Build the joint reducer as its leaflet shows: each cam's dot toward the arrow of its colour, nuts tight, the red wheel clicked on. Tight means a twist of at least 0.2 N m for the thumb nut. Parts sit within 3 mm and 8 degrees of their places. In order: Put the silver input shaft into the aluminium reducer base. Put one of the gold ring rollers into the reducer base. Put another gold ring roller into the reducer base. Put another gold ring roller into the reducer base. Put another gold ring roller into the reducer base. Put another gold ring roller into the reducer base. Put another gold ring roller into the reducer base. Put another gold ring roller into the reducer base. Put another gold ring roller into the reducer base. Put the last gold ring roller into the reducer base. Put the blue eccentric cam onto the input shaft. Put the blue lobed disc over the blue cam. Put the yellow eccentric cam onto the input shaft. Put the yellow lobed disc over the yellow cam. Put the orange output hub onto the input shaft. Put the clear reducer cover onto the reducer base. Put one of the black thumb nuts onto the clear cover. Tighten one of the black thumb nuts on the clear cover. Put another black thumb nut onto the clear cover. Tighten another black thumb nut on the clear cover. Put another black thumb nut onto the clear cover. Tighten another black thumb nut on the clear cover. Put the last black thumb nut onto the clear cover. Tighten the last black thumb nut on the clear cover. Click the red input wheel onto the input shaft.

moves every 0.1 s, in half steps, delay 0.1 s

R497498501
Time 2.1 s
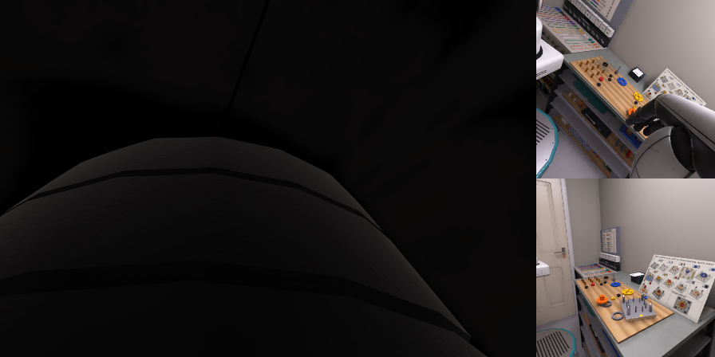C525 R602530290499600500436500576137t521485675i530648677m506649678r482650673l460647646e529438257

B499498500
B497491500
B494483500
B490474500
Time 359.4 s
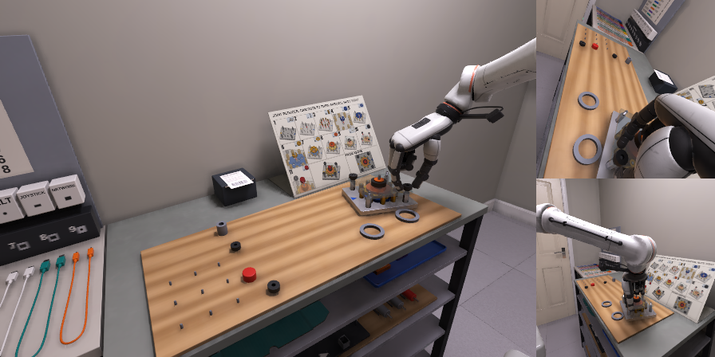C525 R589593425498600498400498508010t508545677i536588678m510563598r486559587l469557579e604505330

Rt501510500i500492499
Rt507510499i495490498
Rt509506499i495493498
hold
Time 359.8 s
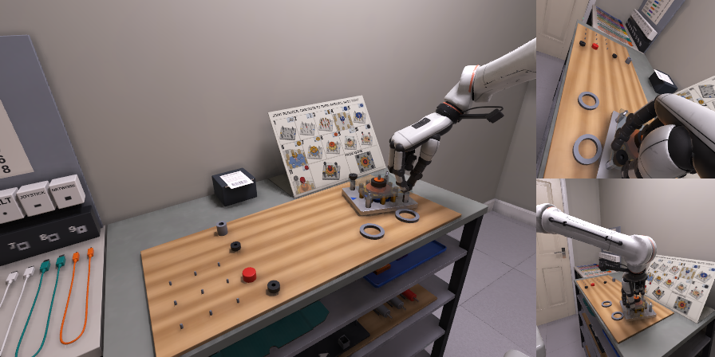C525 R589593425498600498400498508000t504554677i538580678m510563598r486559587l469557579e604505330

Rt509504499i496496498
Rt509504499i495496498
Rt510504499i493496498
Rt511504499i493496498
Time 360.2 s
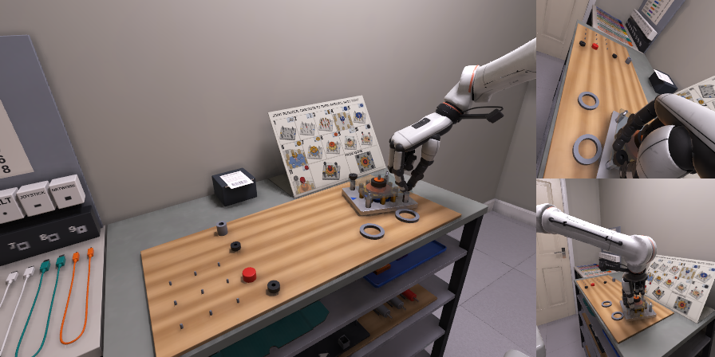C525 R589593425498600498400498508002t508551677i534583678m510563598r486559587l469557579e604505330

Rt512505498i493495497
Rt512507497i494494497
Rt511508497i495493497
R499498497t506499500i496501500
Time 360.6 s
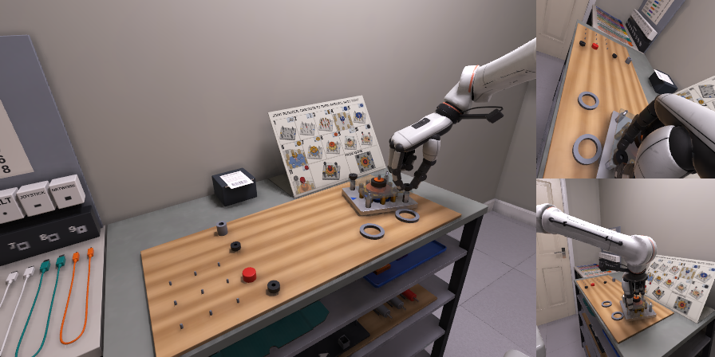C525 R589593425498600498400498508008t517546677i525587678m510563598r486559587l469557579e604505330

Rt503497500i498503500
Rt502496500i499505500
Rt499497500i502504500
Rt492499500i508501500
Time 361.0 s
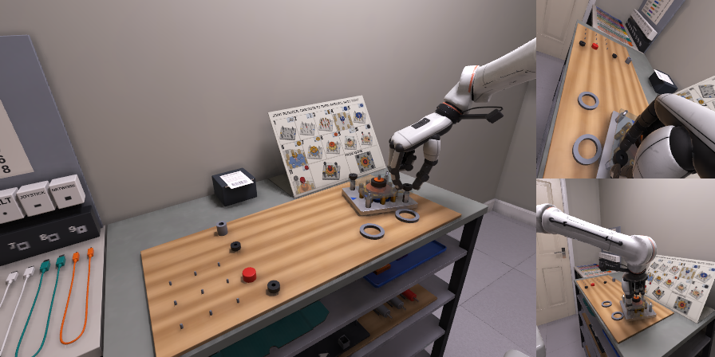C525 R588593425498600498400498508013t521543677i522591678m510563598r486559587l469557579e604505330

Rt485504500i514496500
Rt483508500i516492500
Rt489509500i510492500
Rt497509499i502492499
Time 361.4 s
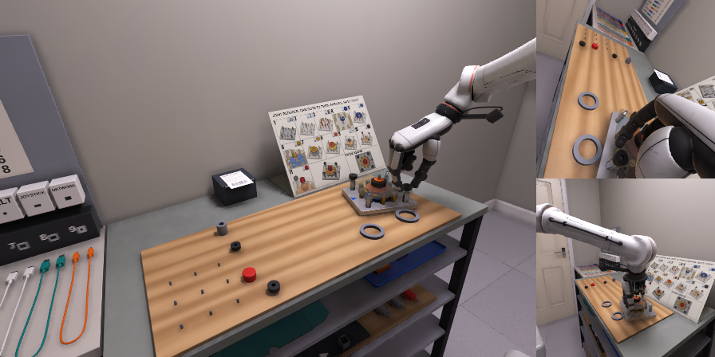C525 R588593425498600498400498508007t505547677i539587678m510563598r486559587l469557579e604505330

Rt505510499i496491498
Rt508510499i495490498
Rt508505500i496494499
Rt508504500i496496499
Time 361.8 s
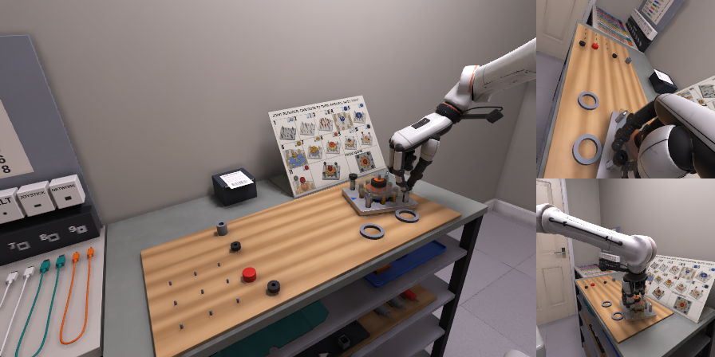C525 R588593425498600498400498508000t505553677i538580678m510563598r486559587l469557579e604505330

Rt509504499i495497498
Rt510504499i494497498
Rt511504498i493496497
Rt512505498i493496497
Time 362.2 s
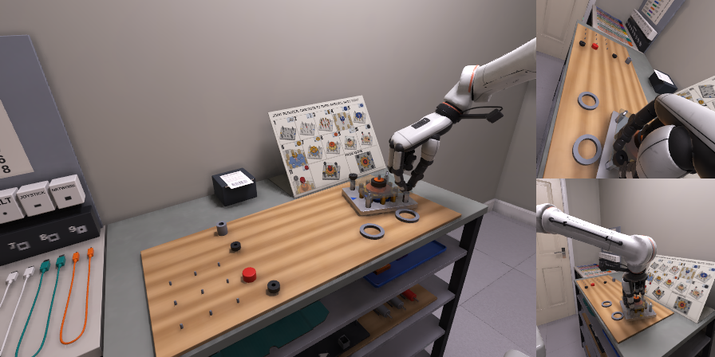C525 R588593425498600498400498508003t509550677i533584678m510563598r486559587l469557579e604505330

Rt512506498i493495498
Rt511507498i494494498
Rt510508498i496493498
Rt505499500i498502500
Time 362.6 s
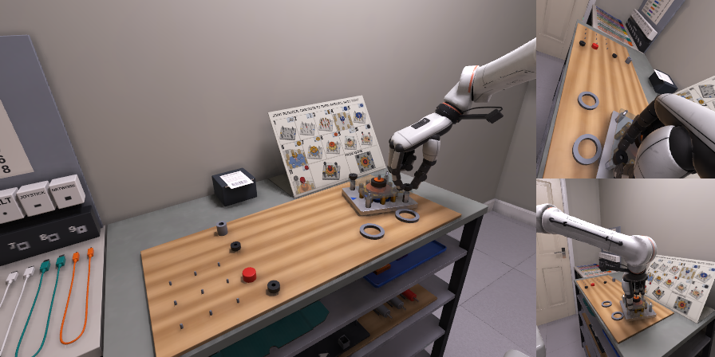C525 R588593425498600498400498508008t518546677i524587678m510563598r486559587l469557579e604505330

Rt503496500i499505500
Rt501496499i501505500
Rt494498499i505503500
Rt487502500i512498500
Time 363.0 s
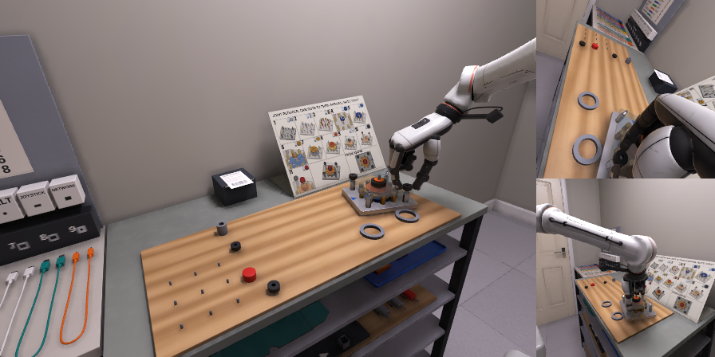C525 R588593425498600498400498508014t521542677i523592678m510563598r486559587l469557579e604505330

Rt483507500i516494500
Rt486509500i513492500
Rt494509499i505492499
Rt503510500i498491499
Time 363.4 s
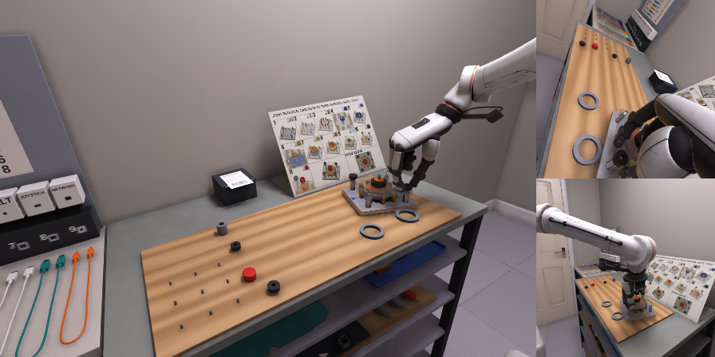C525 R588593425498600498400498508005t503548677i540585678m510563598r486559587l469557579e604505330

Rt508510499i495490498
Rt509506500i496493499
Ri496495499
Rt509503499i496496498
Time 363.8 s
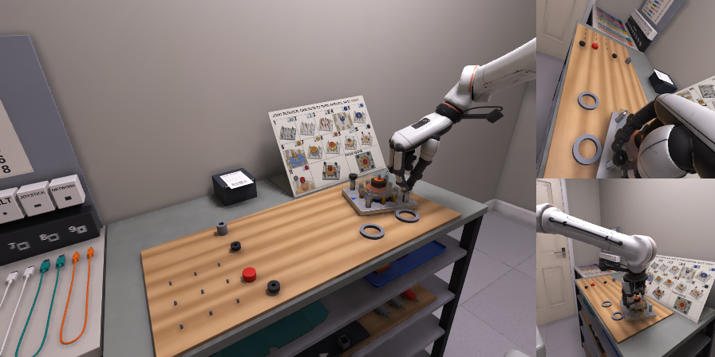C525 R588593425498600498400498508000t506553677i538580678m510563598r486559587l469557579e604505330

Rt509503499i494497498
Rt511504498i494497497
Rt512504498i493496497
Rt512506498i493495497
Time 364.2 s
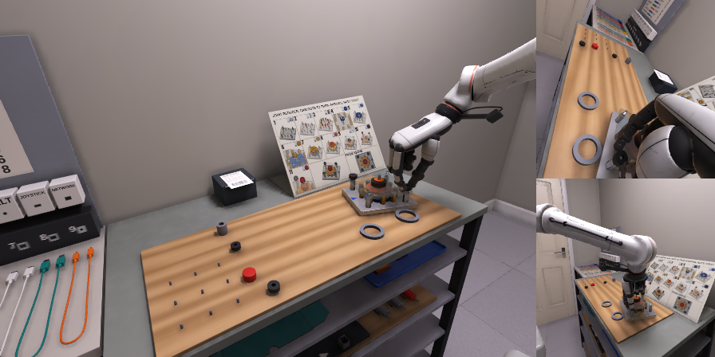C525 R588593425498600498400498508004t510549677i532584678m510563598r486559587l469557579e604505330

Rt512507498i493494498
Rt511508498i495493498
Rt506500500i496501500
Rt504497500i499504500
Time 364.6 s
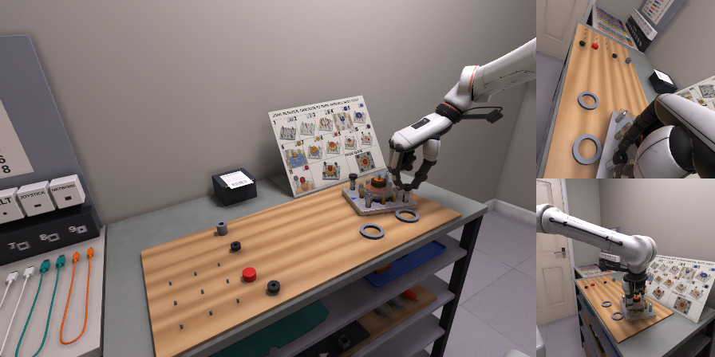C525 R588593425498600498400498508009t519545677i523587678m510563598r486559587l469557579e604505330

Rt502496500i500505500
Rt498497500i503504500
Rt490500500i509500500
Rt484505500i515495500
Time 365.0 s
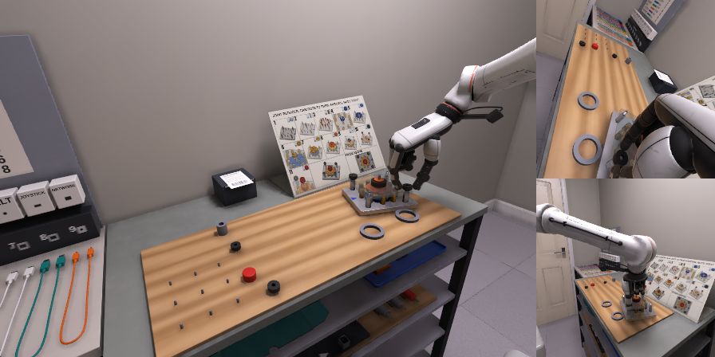C525 R588593425498600498400498508015t520541677i524592678m510563598r486559587l469557579e604505330

Rt484509500i515492500
Rt491510500i509492500
Rt500510499i501491499
Rt506510499i496490498
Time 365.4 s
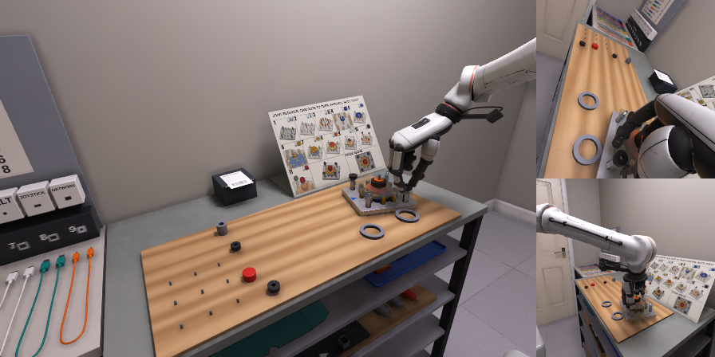C525 R588593425498600498400498508002t503550677i541584678m510563598r486559587l469557579e604505330

Rt507509499i494491498
Rt508505500i496495499
Rt508504499i496496498
Rt509503499i495497498
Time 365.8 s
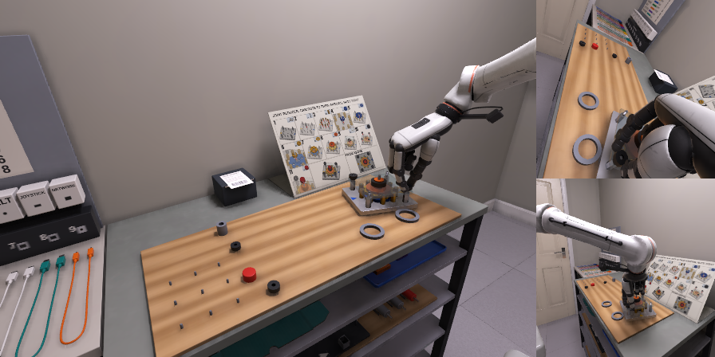C525 R588593425498600498400498508000t506553677i537580678m510563598r486559587l469557579e604505330

Rt511503499i494497498
Rt512504499i493497498
Rt512505498i493496498
Rt512507497i493495497
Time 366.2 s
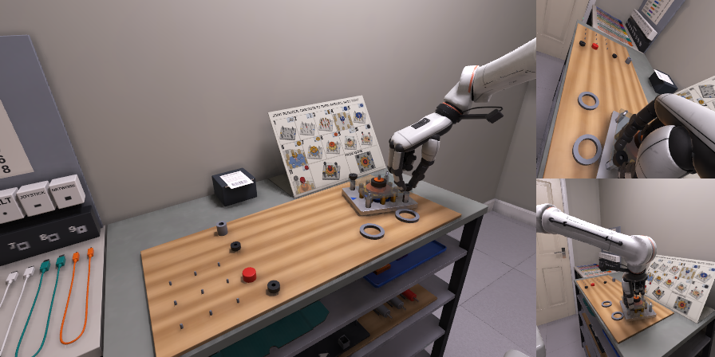C525 R588593425498600498400498508005t512548677i530585678m510563598r486559587l469557579e604505330

Rt511508497i494493497
Rt509509498
Rt504498500i498502500
Rt502496500i500505500
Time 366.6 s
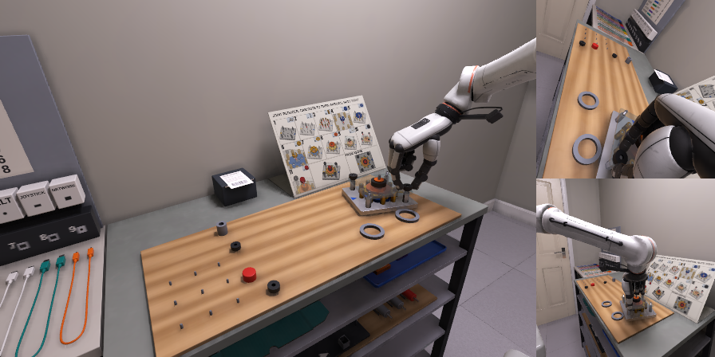C525 R588593425498600498400498508009t520545677i522587678m510563598r486559587l469557579e604505330

Rt500496499i501505500
Rt494499499i507502500
R501500498t486503500i513498500
Rt483508500i516493500
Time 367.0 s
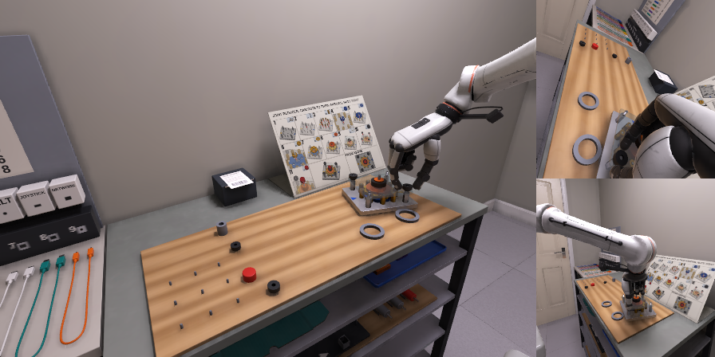C525 R588593425498600498400498508015t518542676i527592678m510563598r486559587l469557579e604505330

Rt488509500i512491500
Rt496509500i504491500
Rt504509500i497491499
Rt507510499i494491498
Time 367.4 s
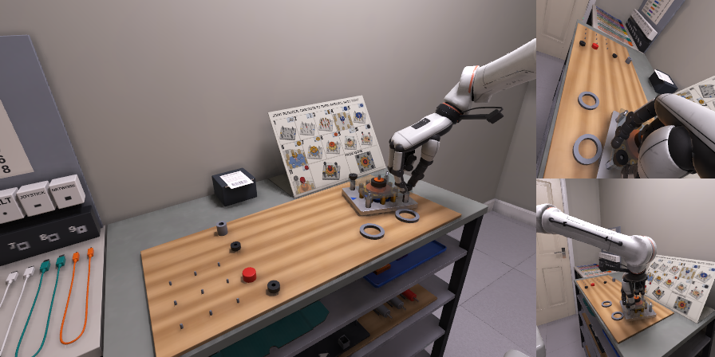C525 R588593425498600498400498508000t503552677i540582678m510563598r486559587l469557579e604505330

Rt508506500i495494499
Rt508505499i496495498
Rt509504499i496496498
Rt510504499i495496498
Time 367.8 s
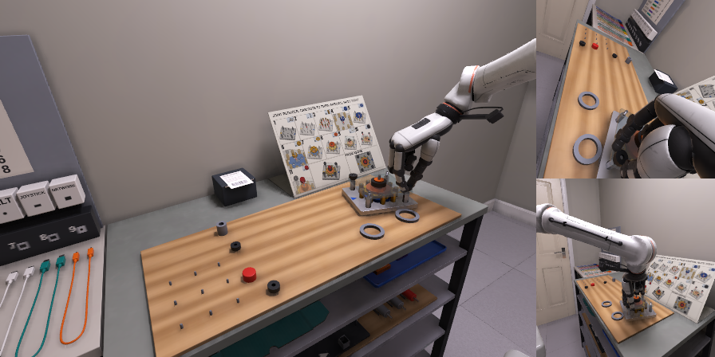C525 R589593425498600498400498508000t506552677i536581678m510563598r486559587l469557579e604505330

Rt511504499i493496498
Rt512504498i492496497
Rt513506498i493495497
Rt512507497i494493497
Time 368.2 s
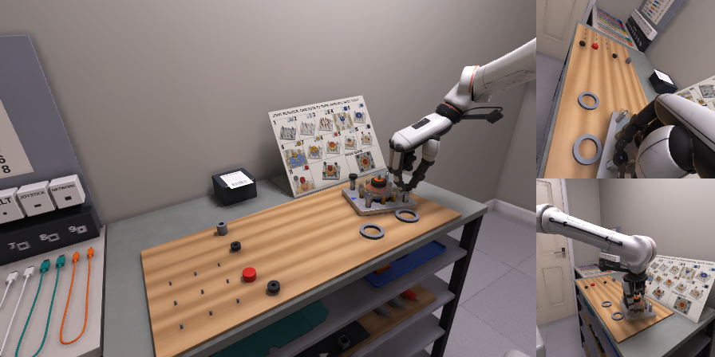C525 R588593425498600498400498508007t513547677i528586678m510563598r486559587l469557579e604505330

Rt510508498i496493498
Rt505499500i497501500
Rt502496500i498504500
Rt501496500i500505500
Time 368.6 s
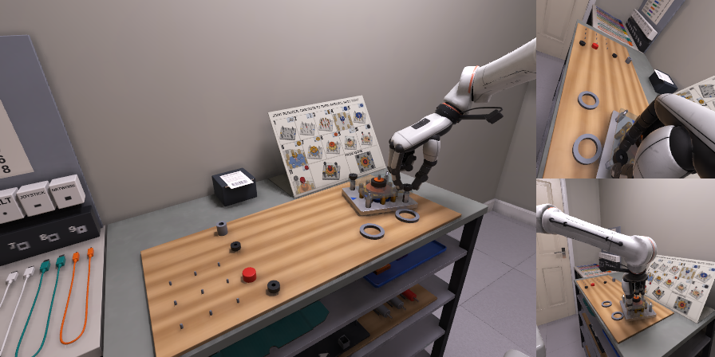C525 R588593425498600498400498508010t521545677i522588678m510563598r486559587l469557579e604505330

Rt496497500i504503500
Rt489501500i511500500
Rt483506500i515494500
Rt484509500i514492500
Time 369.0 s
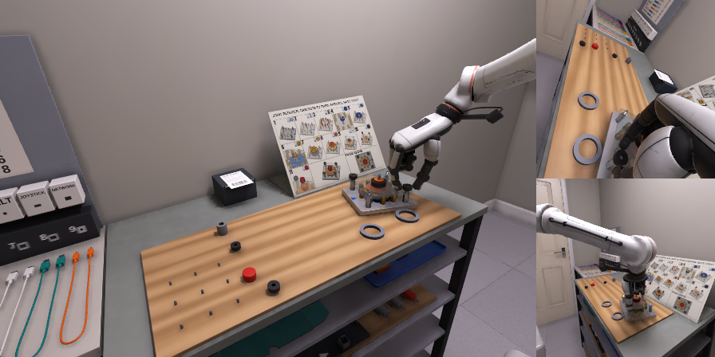C525 R588593425498600498400498508014t514542677i530591678m510563598r486559587l469557579e604505330

Rt492509499i507492499
Rt501510499i500492499
Rt507510499i495491498
Rt509506500
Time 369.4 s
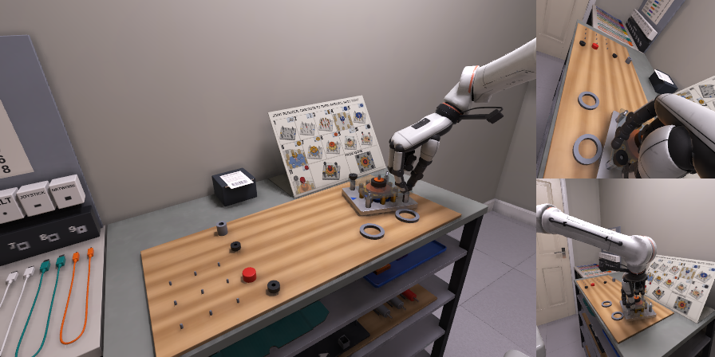C525 R588593425498600498400498508000t504553677i539581677m510563598r486559587l469557579e604505330

hold
Rt509504499i496495498
Rt510504499i495496498
Rt511503499i493496498
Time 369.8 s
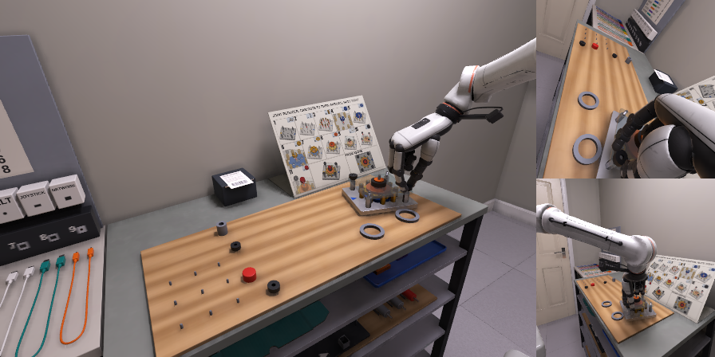C525 R588593425498600498400498508000t507552677i536582678m510563598r486559587l469557579e604505330

Rt512504498i493496497
Rt512505498i493495498
Rt511507498i493494498
Rt510508498i494493498
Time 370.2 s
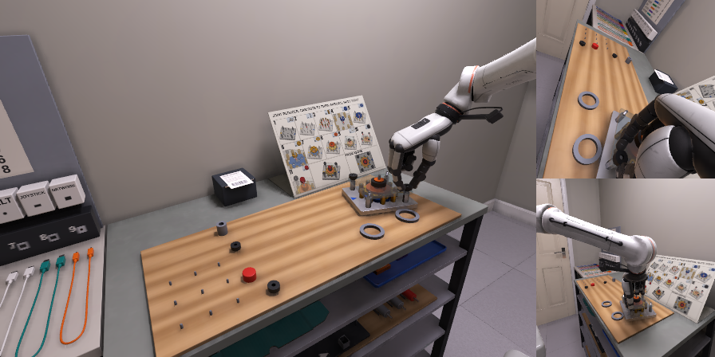C525 R588593425498600498400498508007t515547677i528586678m510563598r486559587l469557579e604505330

Rt506499500i496501500
Rt504497500i499503500
Rt502496500i500505500
Rt499497499i502504499
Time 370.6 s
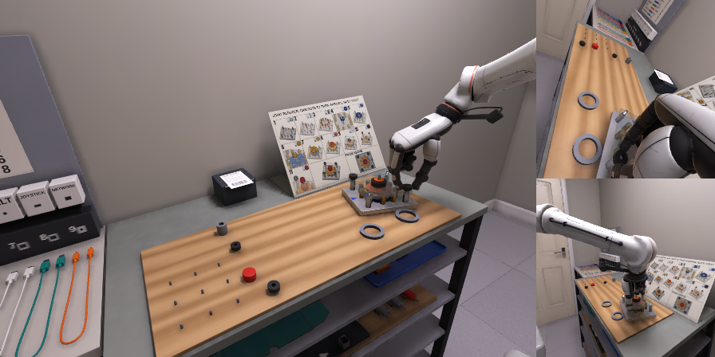C525 R588593425498600498400498508011t521544677i523589678m510563598r486559587l469557579e604505330

Rt492499500i508501500
Rt485504500i514496500
Rt483508500i516492500
Rt489510500i510492500
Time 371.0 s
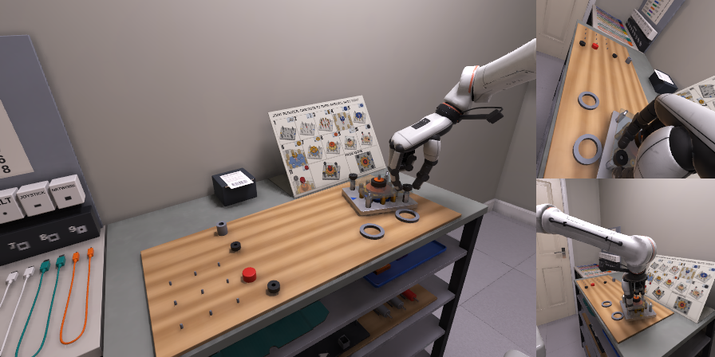C525 R588593425498600498400498508012t510543677i534590678m510563598r486559587l469557579e604505330

Rt497509499i502492499
Rt505510499i496491498
Rt508509499i495490498
Rt508505500i496494499
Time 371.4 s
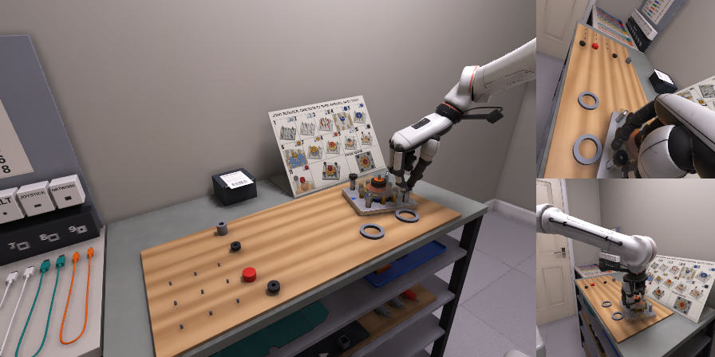C525 R589593425498600498400498508000t505553677i538580677m510563598r486559587l469557579e604505330

Rt508504500i496496499
Rt509504499i495496498
Rt510504499i494497498
Rt511504498i493496497
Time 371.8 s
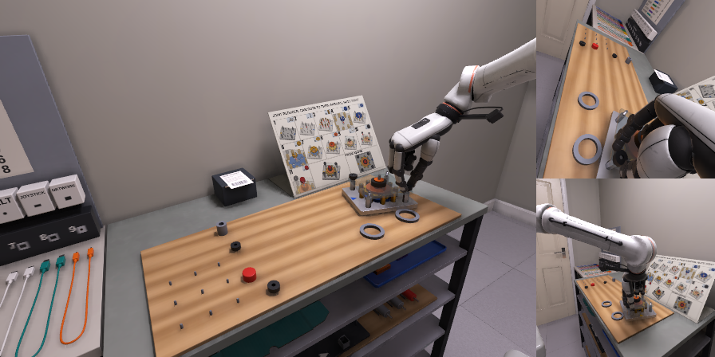C525 R588593425498600498400498508000t508551677i535582678m510563598r486559587l469557579e604505330

Rt512505498i493496497
Rt512506498i494495498
Rt511507498i495494498
Ri496493498
